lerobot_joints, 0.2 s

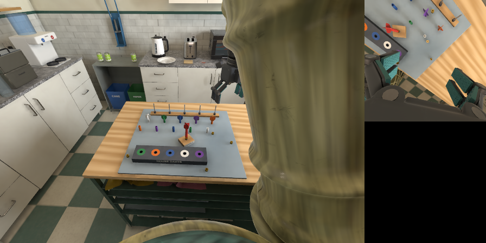R joints 156 -12 -37 119 30 -53 -51, 570 -431 285, 0 0 -100, 0 -100 0, 112. Torso joints 679. Base. Head -23 41. Camera 128 -33 635, 70 -29 -66, -38 -92 0
{"j1.pos": 156.2, "j2.pos": -12.4, "j3.pos": -36.9, "j4.pos": 118.6, "j5.pos": 30.3, "j6.pos": -52.6, "j7.pos": -51.1, "grip.pos": 100, "t1.pos": 678.8, "forward.pos": 0.0, "left.pos": 0.0, "turn_left.pos": 0.0, "pan.pos": -22.5, "tilt.pos": 41.0}

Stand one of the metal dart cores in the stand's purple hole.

{"j1.pos": 154.8, "j2.pos": -11.6, "j3.pos": -37.0, "j4.pos": 117.2, "j5.pos": 30.2, "j6.pos": -52.9, "j7.pos": -50.4, "grip.pos": 100, "t1.pos": 678.7, "forward.pos": 0.0, "left.pos": 0.0, "turn_left.pos": 0.0, "pan.pos": -22.5, "tilt.pos": 41.1}
